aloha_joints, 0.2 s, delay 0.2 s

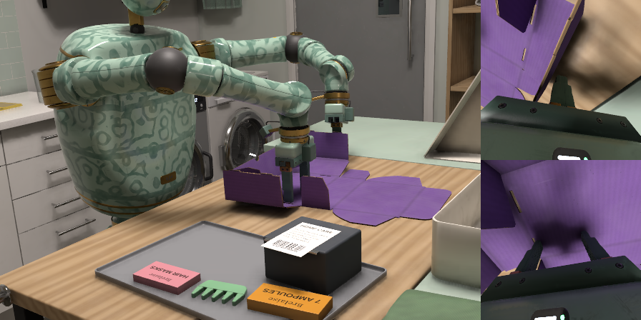R joints 110 0 -118 68 -94 81 -147, 551 9 15, 1 0 -100, -10 100 0, 75. L joints 105 61 -103 104 -106 79 -142, 513 279 42, 11 -24 -97, -32 91 -26, 0. Torso joints 264. Base. Camera 1248 -1113 459, -58 77 -26, 80 59 -6
[1.840, 1.062, -1.802, 1.815, -1.851, 1.377, -2.476, 0.00, 1.917, 0.004, -2.052, 1.186, -1.634, 1.415, -2.566, 0.69, 0.264, 0.000, 0.000, 0.000]

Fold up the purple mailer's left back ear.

[1.859, 0.716, -1.904, 1.392, -1.912, 1.584, -2.609, 0.00, 1.903, -0.013, -2.073, 1.169, -1.624, 1.400, -2.564, 0.69, 0.265, 0.000, 0.000, 0.001]
